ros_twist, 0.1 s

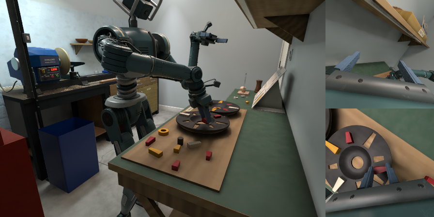R 497 -136 941, 26 28 -92, 73 -68 0, 34. L 444 185 1288, 78 -62 -7, -59 -77 22, 110. Base. Camera 680 -896 1228, -44 84 -31, 88 47 1

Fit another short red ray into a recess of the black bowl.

right_twist: {linear: {x: 0.039, y: 0.050, z: -0.039}, angular: {x: -0.06, y: -0.01, z: -0.10}}
right_gripper: {position: 0.000}
left_twist: {linear: {x: 0.000, y: 0.000, z: 0.000}, angular: {x: 0.00, y: 0.00, z: 0.00}}
left_gripper: {position: 0.110}
cmd_vel: {linear: {x: 0.000, y: 0.000}, angular: {z: 0.00}}
